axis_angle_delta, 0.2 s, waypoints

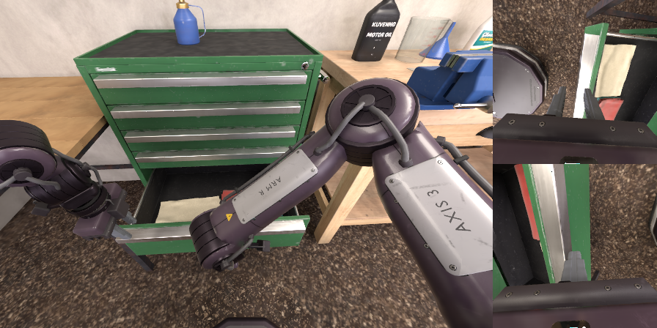R 401 52 547, 50 4 -87, -86 -6 -50, 0. L 378 303 661, 11 -9 -99, 99 8 10, 30. Base. Head 0 43. Camera 136 2 1112, 73 0 -68, 0 -100 0

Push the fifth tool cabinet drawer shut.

right position: 2.1 0.2 0.0; rotation: -0.02 -1.00 0.00 2.9
left position: 0.0 0.0 0.0
base: 0.0 0.0 0.0
